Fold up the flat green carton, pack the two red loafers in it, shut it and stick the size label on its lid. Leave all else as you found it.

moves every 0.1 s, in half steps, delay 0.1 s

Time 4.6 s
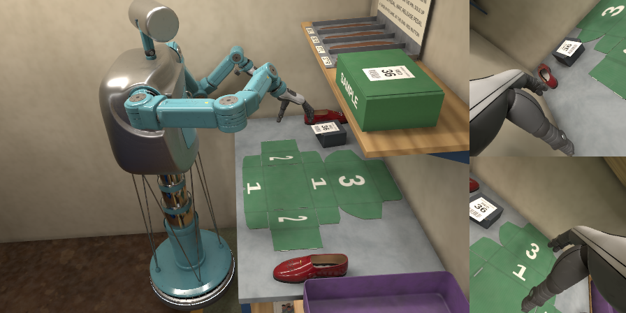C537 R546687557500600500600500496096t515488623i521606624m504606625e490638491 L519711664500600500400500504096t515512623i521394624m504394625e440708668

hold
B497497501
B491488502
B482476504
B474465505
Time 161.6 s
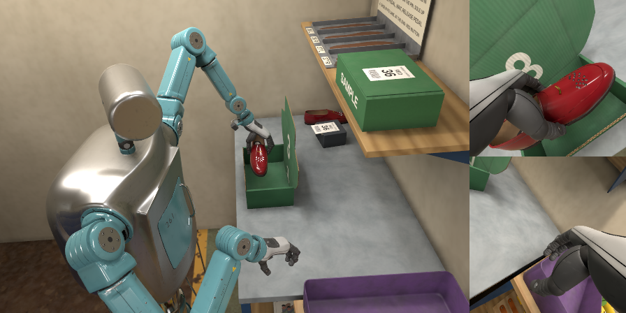C537 R516713410510599504589489543052t515513624i521580625m504580625e454707347 L510722551486599496401486497051t516488624i521422625m504422625e461607556

Le522502490
hold
hold
hold
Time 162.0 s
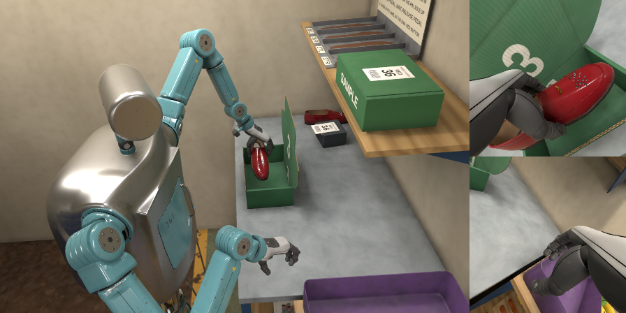C537 R516713410510599504589489543052t515513624i521580625m504580625e454707347 L510723552486599499401486494051t516488624i521422625m504422625e464607555

L498532499e508530518
L498564499t502467492e522558529
L497578501e524570533
L497572501
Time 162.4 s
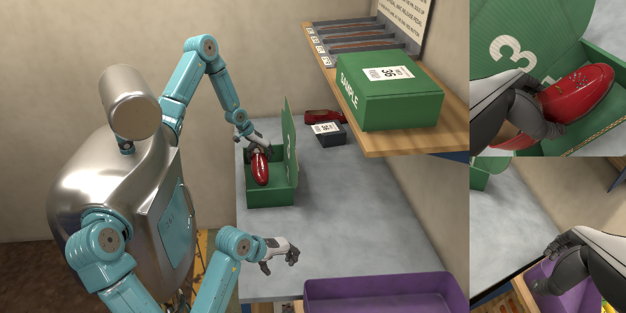C537 R516713410510599504589489543052t515513624i521580625m504580625e454707347 L510734552486599499401486494051t516488624i521422625m504422625e467616559

L496566500
L494562499
L493556500500502500500
L490548501
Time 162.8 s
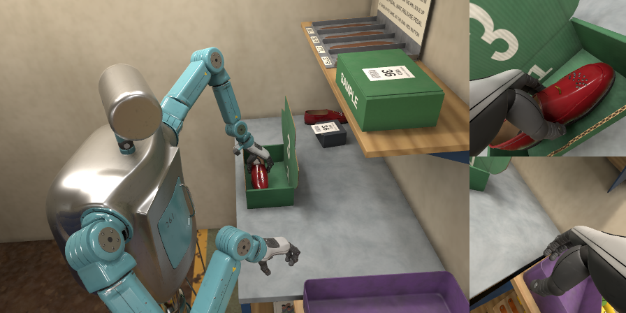C537 R516713410510599504589489543052t515513624i521580625m504580625e454707347 L508747552486599499401486494051t516487624i521422625m504422625e470629564

L490538501500502500500
L492528502
L495514501
L498504499
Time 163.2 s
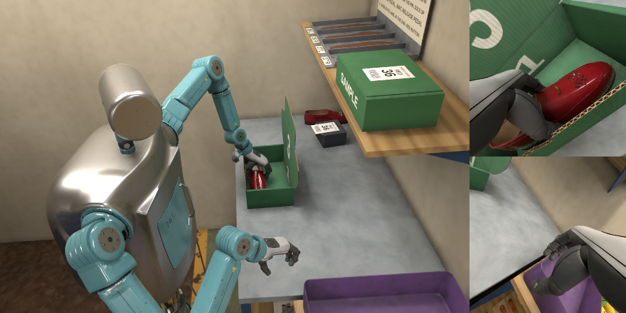C537 R516713410510599504589489543052t515513624i521580625m504580625e454707347 L507754553486599499401486495051t516487624i521422625m504422625e468635567

Lt501468492
hold
hold
L500500500t501483498i500511498m500505499
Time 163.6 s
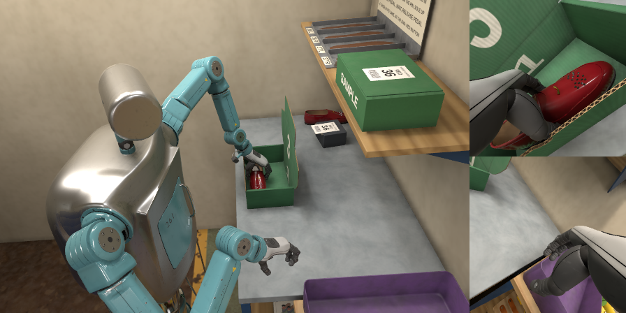C537 R516713410510599504589489543052t515513624i521580625m504580625e454707347 L507754553486599499401486495051t515487624i521422625m504422625e468636567

L503500499t501500500i500500501m500501500
Lt501501500i500499500m500499500
L504498500t501500500i500499500m500498500
Lt501500500i500498500m500498500
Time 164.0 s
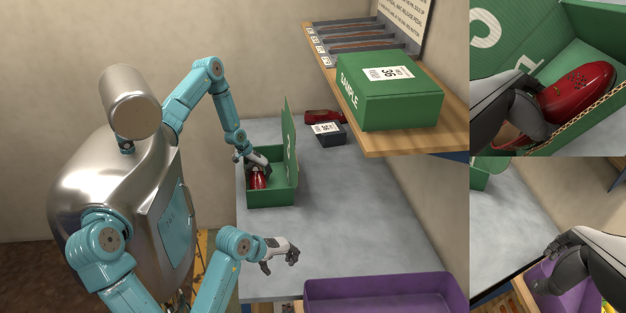C537 R516713410510599504589489543052t515513624i521580625m504580625e454707347 L507754553486599499401486495057t515491624i521419625m504420625e469636567

L504494500t501501500i500498500m500498500
L503480499t500503500i500495500m500495500e505478491
L500464500t500501500i500495500m500494500e503462488
L500454500t500499500i500497500e499452486
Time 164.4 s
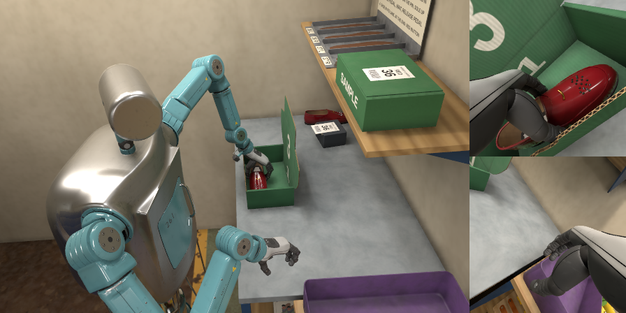C537 R516713410510599504589489543052t515513624i521580625m504580625e454707347 L508750553486599499401486495064t515493624i521414626m504415625e469632565

L500448500t500498500i500501500m501500500e492446486
L499440502m500502500e490442482
L500434500m500502500e484436479
L500428500497500501500e476434478
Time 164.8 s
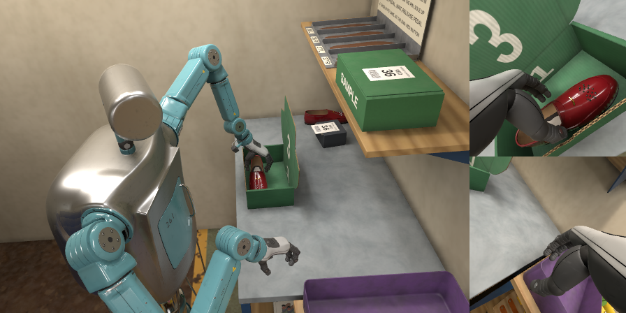C537 R516713410510599504589489543052t515513624i521580625m504580625e454707347 L508739553486599499401486495062t516492624i521415626m504415625e468623563

L502426497494498499500e462440482
L509434482484494495500
L515448463477492488500
L524476440475492480500
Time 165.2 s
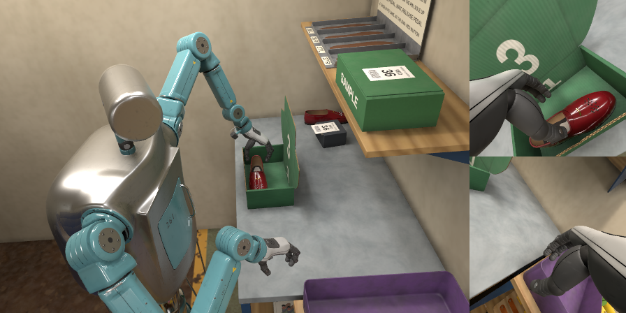C537 R516713410510599504589489543052t515513624i521580625m504580625e454707347 L510724548490599489401490493062t516492624i521415626m504415625e457611561

L526504420477494472500
L527522407482496468500
L528528402486498468500e511592537
L525530399488498470500e518610532
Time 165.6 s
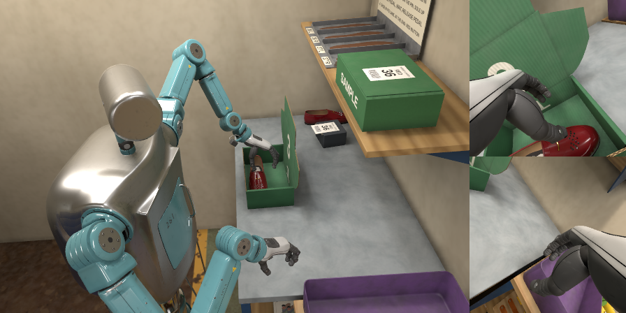C537 R516713410510599504589489543052t515513624i521580625m504580625e454707347 L516727530511596475401509490062t516492624i521415626m504415625e455625569

L522528397491498469500
L521524398492496470500
L519520397493494473500
L518514395495494474500
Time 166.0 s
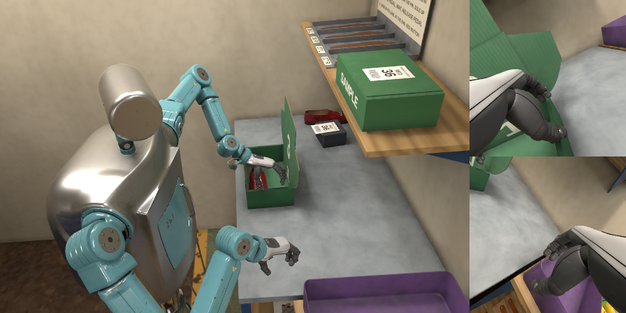C537 R516713410510599504589489543052t515513624i521580625m504580625e454707347 L521731511529591471405527487062t516492624i521415626m504415625e455647573

L518512395498494476500
L519506393499494478500e489672433
L519502390500492484500e504652414
L520496388501490487500e517634396
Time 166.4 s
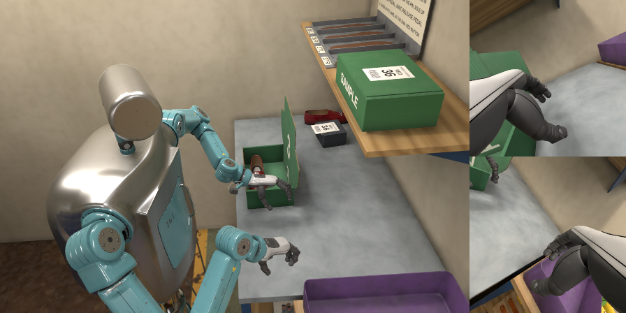C537 R516713410510599504589489543052t515513624i521580625m504580625e454707347 L525733489545585472411542482062t516492624i521415626m504415625e450686566

L522494389503488490500e526618383
L523490390506486494500e536600370
L525486392508484498500e543580361
L529484392510484503500e551558351
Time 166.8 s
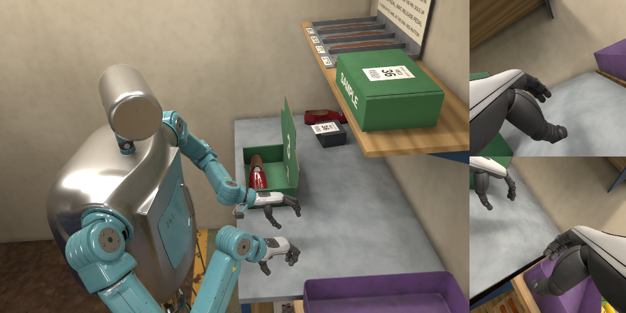C537 R516713410510599504589489543052t515513624i521580625m504580625e454707347 L531731464553583481416548474062t516492624i521415626m504415625e457715534

L533482394511482509500e554538346
L535482398512480512500e556516343
L537484403512480514500e554496351
L532486419512482514500
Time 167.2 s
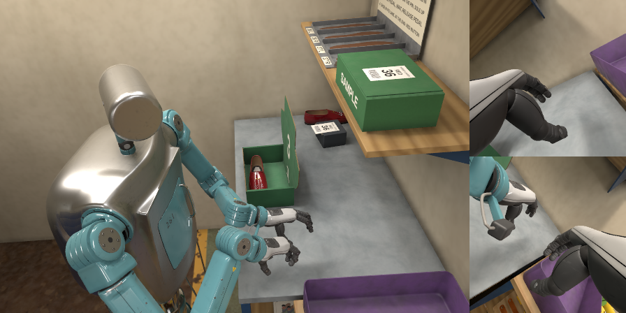C537 R516713410510599504589489543052t515513624i521580625m504580625e454707347 L538728444548588496417544466062t516492624i521415626m504415625e469719502

L526490441509486512500
L514494469
L503498490501498503500
L500500500
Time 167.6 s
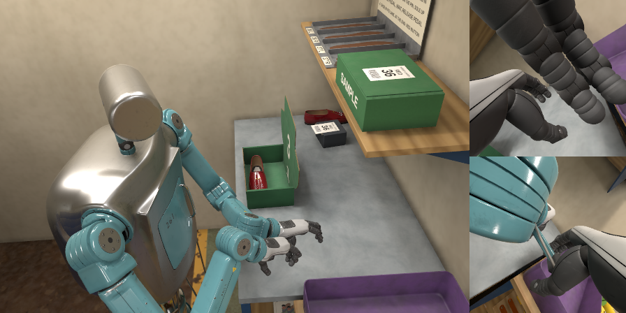C537 R516713410510599504589489543052t515513624i521580625m504580625e454707347 L542726436543590503417541463062t516492624i521415626m504415625e473717489

hold
hold
B499502499
B496507495
B493513490
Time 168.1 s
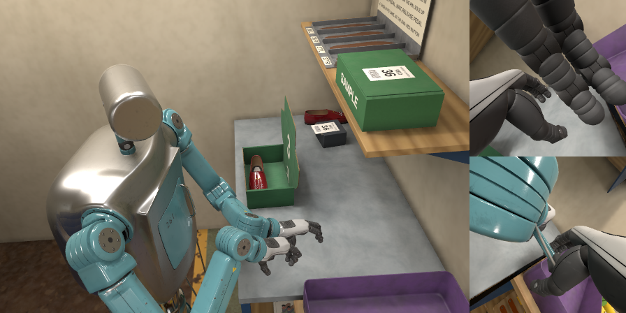C537 R516713410510599504589489543052t515513624i521580625m504580625e454707347 L542726436543590503416541463062t516492624i521415626m504415625e473717490

B489520484
B485526478
B482533473
B479539469
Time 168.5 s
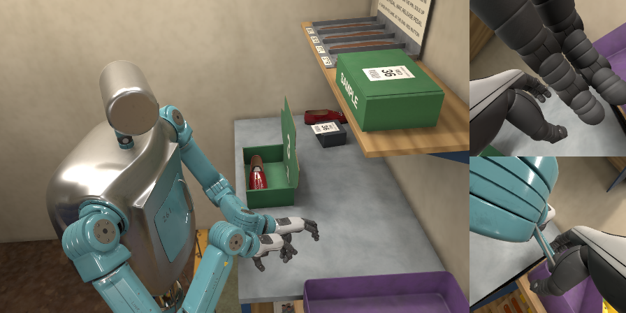C537 R512713414510599504591489539052t515513624i521580625m504580625e447707354 L538727439543590501415540467062t516492624i521415626m504415625e472717496

B476544465
Rt501501500 B474549461
B472553458
B471556455
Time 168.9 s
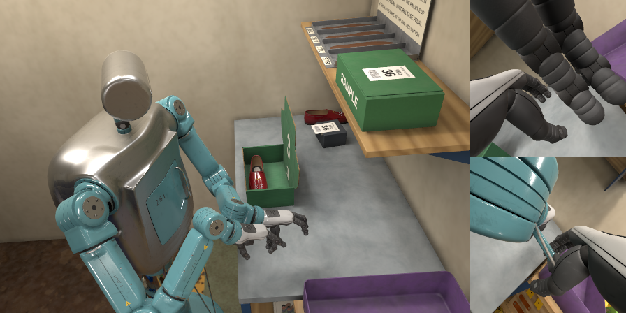C537 R500713426511599503595489528052t515513624i521580625m504580625e426707378 L529726447543590496411541477062t516492624i521415626m504415625e471717514

B469559453
B468562451
B468563450
B468563449
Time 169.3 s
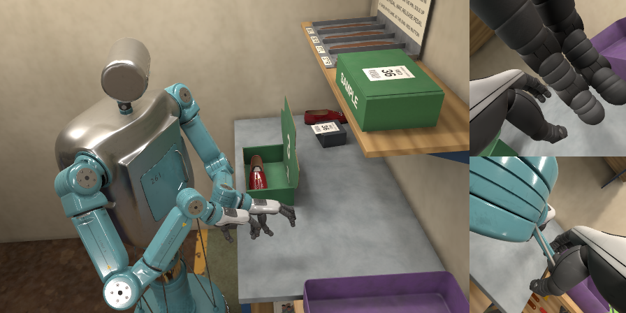C537 R488713442511599501598489514051t515514624i521580625m504580625e408707406 L521726459541590490409541490062t516492624i521415626m504415625e472717534

Rt500501500 B468563450
B468562451
B469560452
B470557454
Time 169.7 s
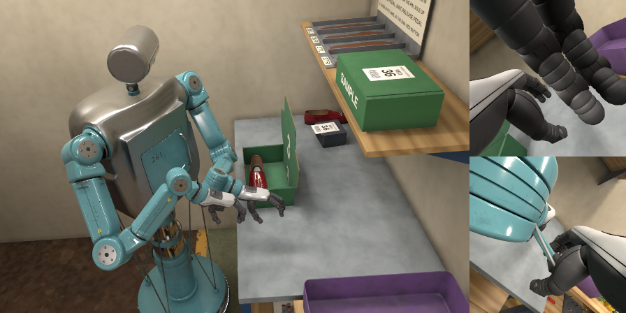C537 R480713458511599499599489501051t515514624i521580625m504580625e397707429 L514726471540590484409541503062t516492624i521415626m504415625e476717549

B472553457
B474549460
Rt499500500 B476545464
B478540468
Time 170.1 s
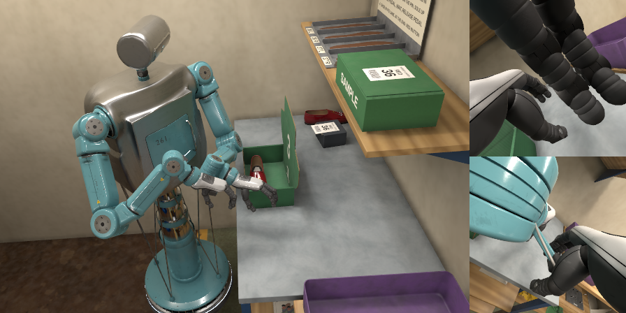C537 R474713475511599498599489487051t515514624i521580625m504580625e388707457 L509726483537590479410541515062t516492624i521415626m504415625e481717566

B481535472
B484528477
Rt501500500 B488522482
B492515488
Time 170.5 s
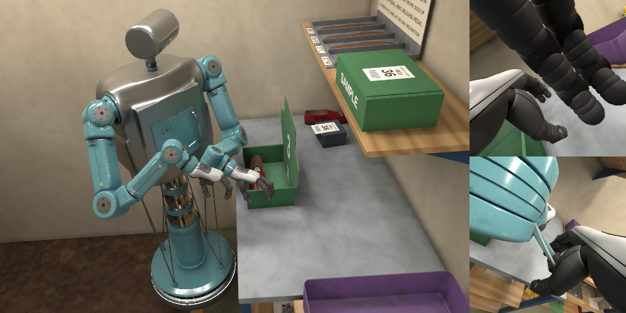C537 R471713487510599497597489479051t514514624i521580625m504580625e384707476 L507726492535590476411540522062t516492624i521415626m504415625e486717576

B496508493
hold
hold
hold
